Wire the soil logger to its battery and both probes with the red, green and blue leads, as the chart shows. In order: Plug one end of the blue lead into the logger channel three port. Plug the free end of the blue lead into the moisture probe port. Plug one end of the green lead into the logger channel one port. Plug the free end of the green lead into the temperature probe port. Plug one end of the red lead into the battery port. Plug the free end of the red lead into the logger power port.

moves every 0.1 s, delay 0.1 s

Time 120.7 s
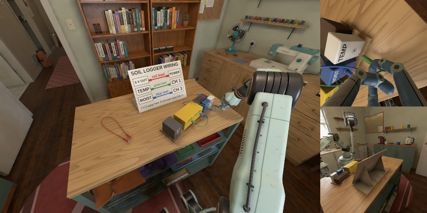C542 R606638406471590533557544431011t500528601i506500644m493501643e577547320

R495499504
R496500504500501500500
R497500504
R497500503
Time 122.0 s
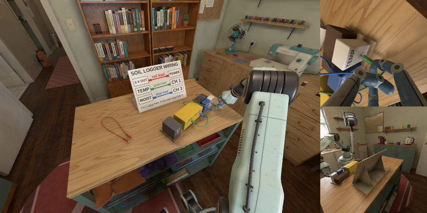C542 R602637410473590535555544429012t500528601i506502644m493503644e575547321

R495499505
R495499506
R494500506m511494493
R493500506
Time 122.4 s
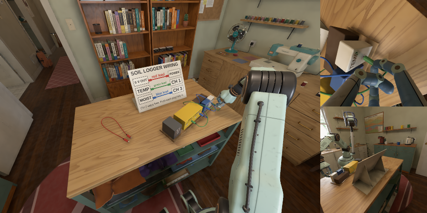C542 R601637411473590535555544429014t500528602i506504645m493506644e575548322

R493500507
hold
hold
R499501501
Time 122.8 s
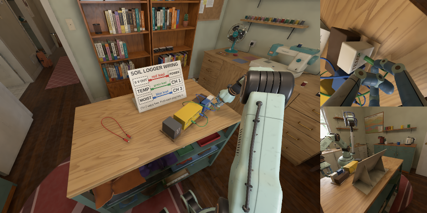C542 R600636412473590535555544429015t500528602i507505645m493506644e574548322

R501501499
R502501497
R503501497
hold
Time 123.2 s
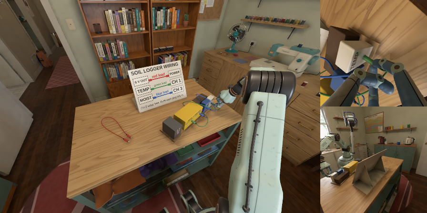C542 R601637411473590535555544429012t500528602i506501645m493502644e575548321

R501500499
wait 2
Rt500500499i508505501m493504501
Ri509505499m491505499
Rm491505499
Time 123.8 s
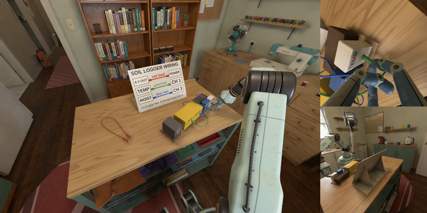C542 R601637411473590535555544429014t500528602i508501644m492502643e575547321

Rt500500501i511507501m489507501
R500500500i505505503m495505503
Ri502504503m498503504
Ri499502502m501501503
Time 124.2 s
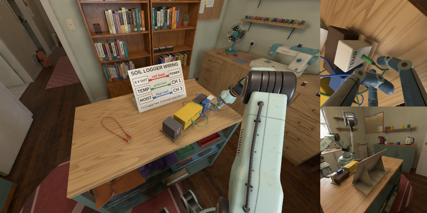C542 R601637411473590535555544429030t500529602i518509646m481509645e575547321

Rm502500501
hold
Ri499500500m501500500
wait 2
R502493499
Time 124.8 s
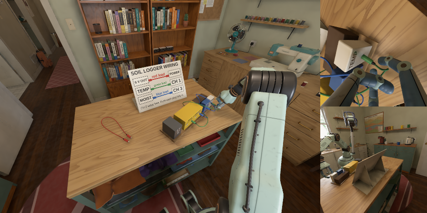C542 R601637411473590535555544429028t500528602i517509647m483509647e575547321

R504484498
R507474497
R508469496500499500500
R507470496500494500500
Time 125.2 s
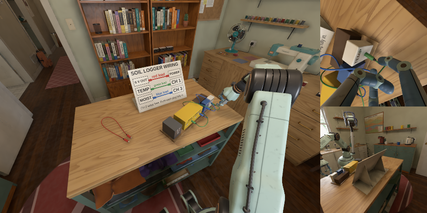C542 R604627409473590535555544429028t500529602i517509647m483509647e575544318

R504474496499489500500
R498478496499482500500
R492480495499475500500
R480480491500469499500
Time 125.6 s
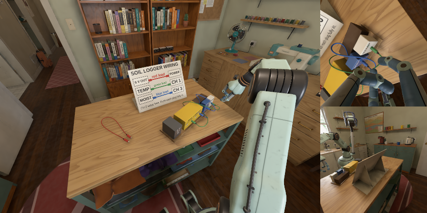C542 R603616407466590526572543445028t500528602i517509647m483509647e578546319

R468481487500464499500
R455483484499462500500
R445488481499461500500
R440492480500463500500
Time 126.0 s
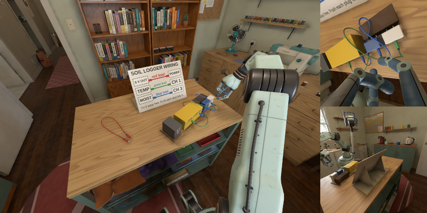C542 R585610399459591504591541492028t500529602i517509647m483509647e571544320

R438494480500465500500
R438497480499467499500
R437500480499469499500
R438502481500471500500
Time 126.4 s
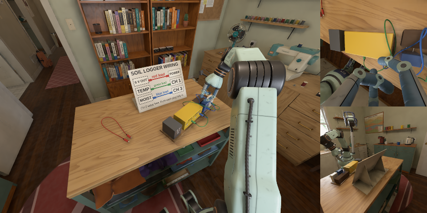C542 R554608389465592482582540541028t500529602i517509647m483509647e556538318

R439502481500472500500
R439504481500472500500
R439505481500472500500
R439506482500473500500
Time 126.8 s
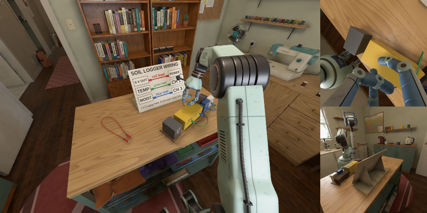C542 R531610382474592471562539568028t500528602i517509647m483509647e543535315

R439508482500473500500
R439509482500473501500
R439510482500473501500
R440511482500473500500
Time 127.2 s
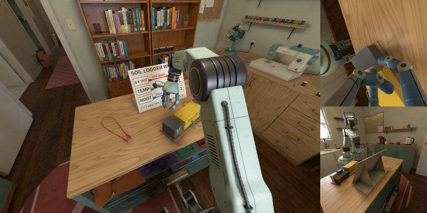C542 R505614373488592463529539588028t500529602i517509647m483509647e529536314

R441512482500473500500
R441514482500472501500
R441516482500471501500
R441518483500469501500
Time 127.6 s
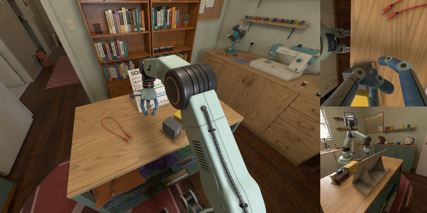C542 R479620366505592462489539592028t500528602i517509647m483509647e514543314

R442521483501468501500
R445525483501466501500
R453526485500466501500
R465525490500470501500
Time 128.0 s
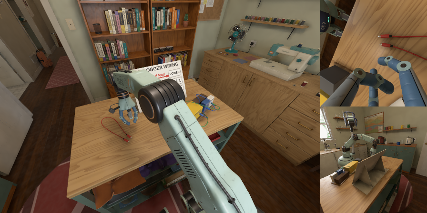C542 R456630359522592469446538575028t500529602i517509647m483509647e497555313

R476523493500474501500
R488517496500481501500
R494512498501487500500
R498506499501494500500
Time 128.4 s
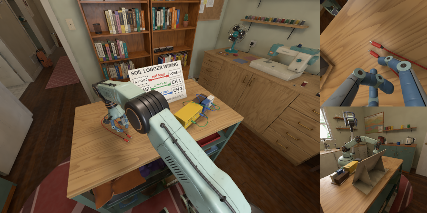C542 R449638357531593478426538555028t500528602i517509647m483509647e490561311

R499502499
hold
R500500500500500500500
Ri495497500m505497500
hold
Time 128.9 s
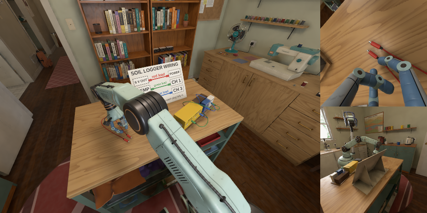C542 R449639357531593478425538554027t500528602i516509647m484509647e490561311

Ri496498500
Rm502499500
hold
hold
hold
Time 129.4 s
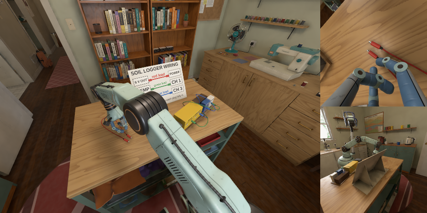C542 R449639357531593478425538554021t500528602i512507647m488507647e490561311

hold
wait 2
R502509500
R503517499
R502520498500501500500
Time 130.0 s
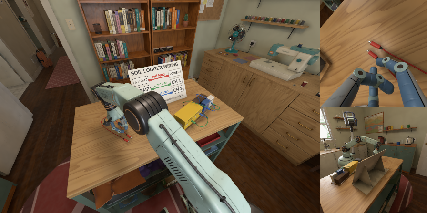C542 R450641357531593478425538554021t500529602i512507647m488507647e490562311

R501518499
R501514499
R501510500
Rt500500499
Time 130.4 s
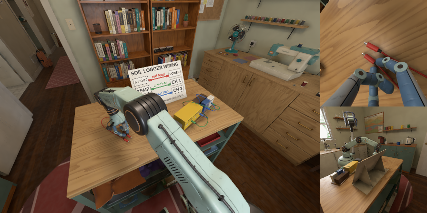C542 R450648356531593478425538555021t500528602i512507647m488507647e489563312

R500502500
Rm500502501
Rt500500501i500502501
Ri500503502m499504502
Ri500504502m499505502
Ri491497497m509498497
Ri482491488m518491488
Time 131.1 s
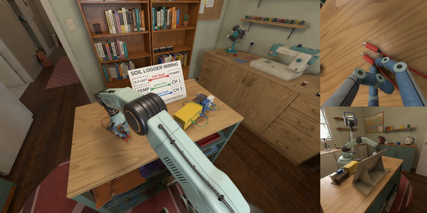C542 R450648356530593478425537555020t500528603i511506647m488506647e489563312

Rt500500499i483491489m517491489
Rt500500498i486495491m513495492
Ri488501495m511500495
hold
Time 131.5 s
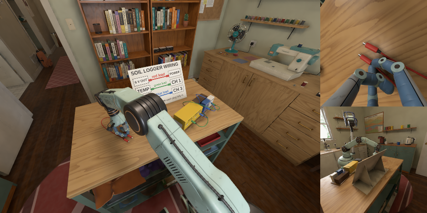C542 R450649356531593478425538555013t500528601i507500644m492501644e489563312

Rt500500501
hold
hold
hold
R500493500
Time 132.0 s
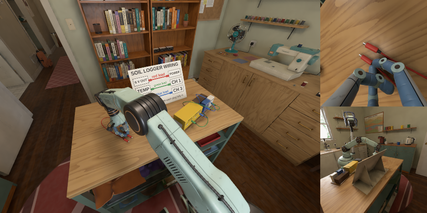C542 R450649356530593478425538555013t500529602i507501644m492502645e489563312

R501486500
R502479500
R504476500
R504479500
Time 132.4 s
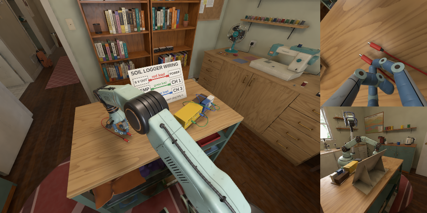C542 R451641356530593478425537555013t500529602i507502644m492502645e491559311

R503485499
R501492500
hold
R500500500
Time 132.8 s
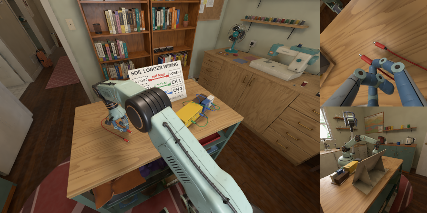C542 R452637356530593478425537555013t500529602i507502644m492502645e492557310

hold
R501499500
R506496499500502500500
R511493498500505500500
R517488498500508500500
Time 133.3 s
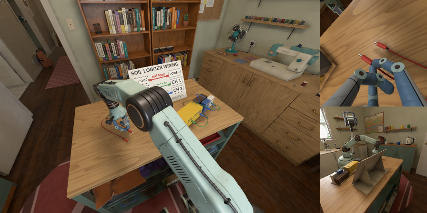C542 R454635356530593477427538557013t500528602i507502644m492502645e494554310

R523484497500510500500
R529481496499512500500
R533478495499514500500
R534478495500517500500
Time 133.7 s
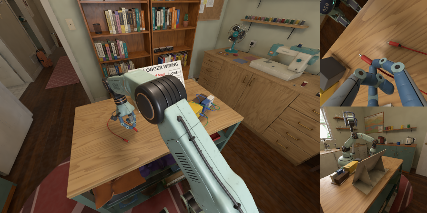C542 R466627354525593472438538569013t500529602i507502644m492502645e503543307

R535478494500518499500
R534479493499518499500
R533481492499518499500
R531484492499518499500
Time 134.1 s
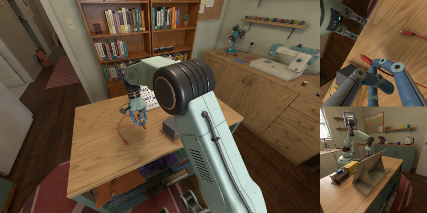C542 R481618351517593466460538583013t500528602i507502644m492503645e515533303

R529486492500519500500
R527489492500518500500
R526491491499518499500
R525493491499518499500
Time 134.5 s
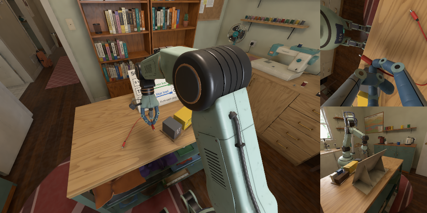C542 R493613347506592462485538591013t500529602i507502644m492503645e524525297

R524495491499518500500
R523496491500518500500
R522498491500517499500
R521500490499518499500
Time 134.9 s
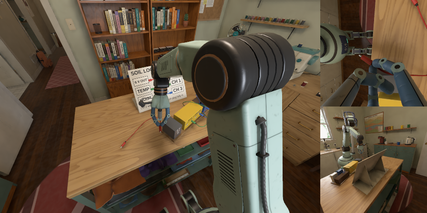C542 R503611343496592462510539592013t500529602i507502644m492503645e530520291

R520501490499518500500
R520502491500518500500
R520504491500518500500
R519505491500518499500
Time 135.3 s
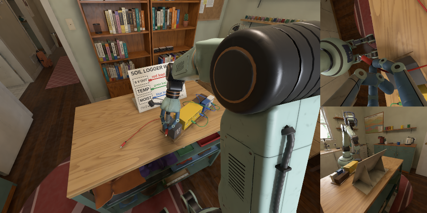C542 R511613339485592464535539585013t500528602i507502644m492503645e535517285

R518506492500518499500
R517507492500518500500
R516507493500517500500
R510504496500510500500
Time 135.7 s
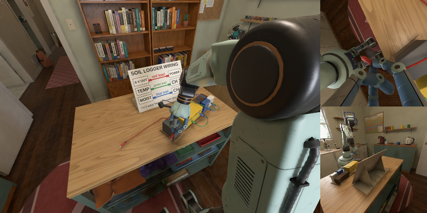C542 R519615335476592469556539573013t500529602i507502644m492503645e538514280

hold
R500500500500500499500
hold
hold
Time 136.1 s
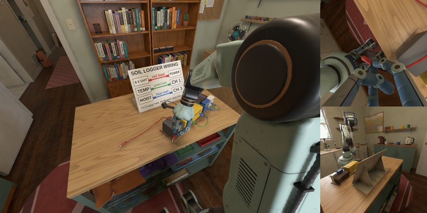C542 R520616335475592470558539571013t500528602i507502644m492503645e538514279

R506503497500508500500
R513507495500515500500
R515508494500518500500
R514508495500518500500
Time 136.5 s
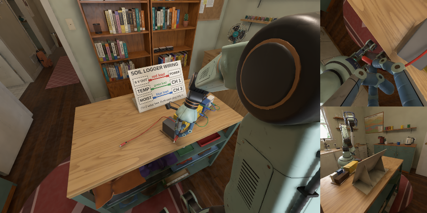C542 R524618333470592475570539559013t500529602i507502644m492503645e539513277

R513509495500518500500
R513509496500518500500
R512509497500518500500
R511509498500518500500
